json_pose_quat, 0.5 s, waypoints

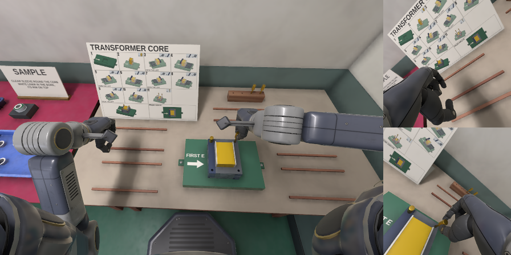R 397 -158 136, 0 1 -100, 100 -4 0, 2, tips 17 34 124, 17 57 126, 6 45 63, -10 43 55, -22 42 51. L 382 269 114, 0 1 -100, -100 0 0, 16, tips 17 -25 106, 17 -69 107, 6 -43 74, -10 -40 66, -21 -39 60. Base. Head 0 55. Camera 105 0 591, 57 0 -82, 0 -100 0
{"right": {"position": [0.397, -0.158, 0.136], "rotation": [0.003, -0.720, -0.694, -0.003], "gripper": 0.002, "thumb": [0.017, 0.034, 0.124], "index": [0.017, 0.057, 0.126], "middle": [0.006, 0.045, 0.063], "ring": [-0.010, 0.043, 0.055], "little": [-0.022, 0.042, 0.051]}, "left": {"position": [0.382, 0.269, 0.114], "rotation": [0.004, -0.708, 0.706, 0.000], "gripper": 0.016, "thumb": [0.017, -0.025, 0.106], "index": [0.017, -0.069, 0.107], "middle": [0.006, -0.043, 0.074], "ring": [-0.010, -0.040, 0.066], "little": [-0.021, -0.039, 0.060]}, "base": [0.000, 0.000, 0.000], "head": [-0.001, 0.961]}

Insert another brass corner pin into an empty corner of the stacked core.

{"right": {"position": [0.397, -0.158, 0.123], "gripper": 0.000, "thumb": [0.018, 0.047, 0.120], "index": [0.019, 0.042, 0.121], "little": [-0.021, 0.042, 0.051]}}
